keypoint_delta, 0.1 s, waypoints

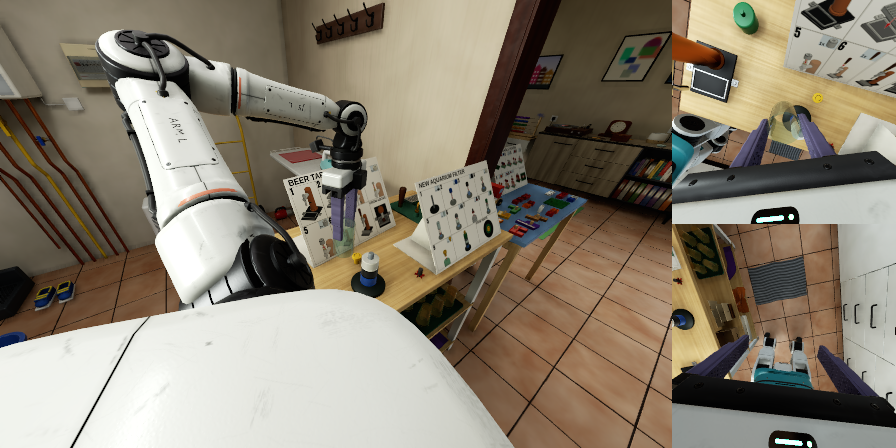R 283 149 20, 0 100 0, 23 0 -97, 128. L 21 319 480, -1 100 0, 48 0 88, 56. Base. Head 77 32. Camera 523, 0 54 84, 100 0 0

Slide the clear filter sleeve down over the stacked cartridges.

R501501500500500500500500500 L527490499498501497504501504 B500500500
